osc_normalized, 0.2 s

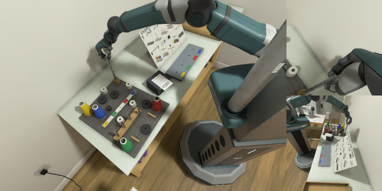R 356 708 1044, 0 0 -100, 40 92 0, 11, tips 15 34 125, 21 60 126, 4 61 125. Base. Camera -315 465 1636, 55 7 -83, -5 -99 -11

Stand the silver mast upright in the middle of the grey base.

[0.000, 0.000, 0.000, 0.000, 0.000, 0.000, 1.00, -0.001, 0.003, -0.001, 0.000, 0.003, -0.001, 0.000, -0.004, -0.002, 0.000, 0.000, 0.000]
